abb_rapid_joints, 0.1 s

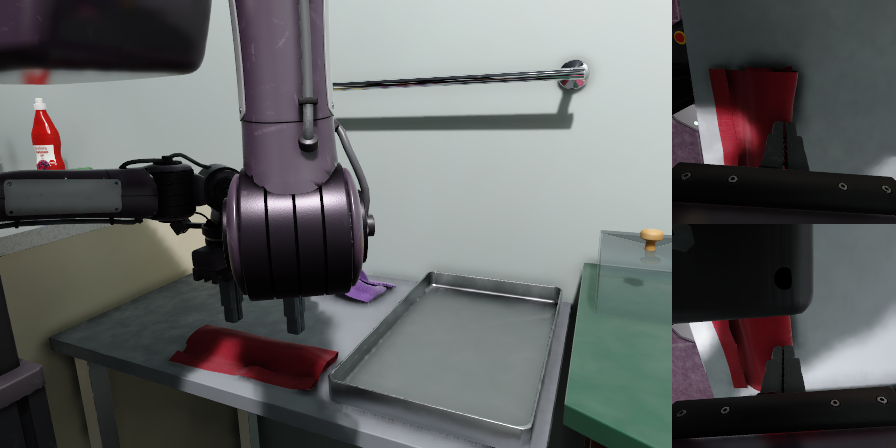R joints -10 7 -32 100 -4 -88 -52, 337 -54 771, 0 0 -100, 100 -3 0, 0. L joints -11 7 -30 101 -4 -87 -57, 336 64 771, 0 0 -100, 100 -4 0, 2. Torso joints 811. Base. Camera -257 -432 1104, 86 44 -25, 44 -90 -4
T_ROB_R: MoveAbsJ [-10.1,6.8,-31.7,100.1,-4.3,-87.9,-51.7], vmax, fine, tool0;
T_ROB_R: g_MoveTo 0.0;
T_ROB_L: MoveAbsJ [-11.3,7.3,-30.4,101.1,-4.2,-87.4,-56.8], vmax, fine, tool0;
T_ROB_L: g_MoveTo 1.7;
Set_torso [810.6];
Set_base [0.0,0.0,0.0];

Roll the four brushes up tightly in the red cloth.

T_ROB_R: MoveAbsJ [-12.2,8.2,-31.6,103.6,-4.3,-88.4,-51.5], vmax, fine, tool0;
T_ROB_R: g_MoveTo 40.0;
T_ROB_L: MoveAbsJ [-13.3,7.6,-29.3,104.0,-4.6,-88.9,-57.4], vmax, fine, tool0;
T_ROB_L: g_MoveTo 41.7;
Set_base [0.1,0.1,0.0];
